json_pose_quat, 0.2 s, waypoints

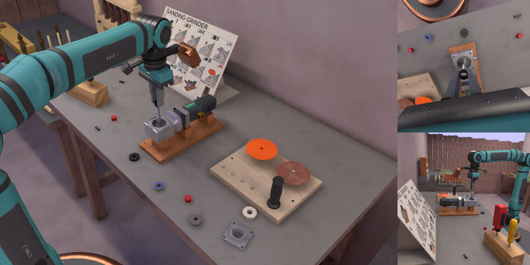R 399 380 199, -1 0 -100, -51 86 0, 19. Base. Camera 341 -538 810, 16 76 -63, 98 -20 0
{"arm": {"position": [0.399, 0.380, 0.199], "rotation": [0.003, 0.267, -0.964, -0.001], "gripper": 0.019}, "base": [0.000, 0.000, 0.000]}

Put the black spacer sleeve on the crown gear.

{"arm": {"position": [0.398, 0.380, 0.173], "gripper": 0.010}}
